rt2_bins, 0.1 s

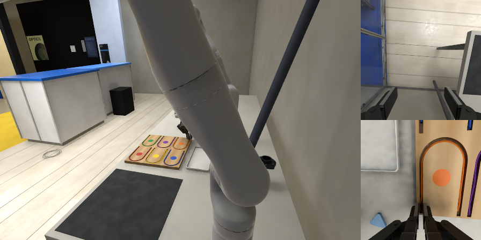R 274 -309 41, -11 -1 -99, 99 -5 -11, 7. L 446 606 228, 0 0 -100, 0 -100 0, 85. Camera 97 656 524, 21 -91 -36, -98 -21 -4

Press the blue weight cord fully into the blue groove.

0 128 128 128 128 128 128 230 128 128 128 128 128 128 0
